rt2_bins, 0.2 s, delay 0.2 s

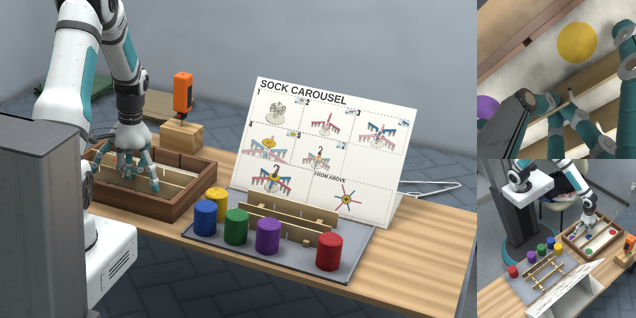R 566 129 386, 1 2 -100, 100 -5 1, 1, tips 0 -7 146, 90 -29 145, 5 7 147, -6 7 147, -90 -29 145. Camera -841 -645 1257, 84 29 -46, 35 -93 6

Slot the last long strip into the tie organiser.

0 128 128 128 128 128 128 252 128 116 136 128 128 128 137 140 137 119 139 136 128 128 128
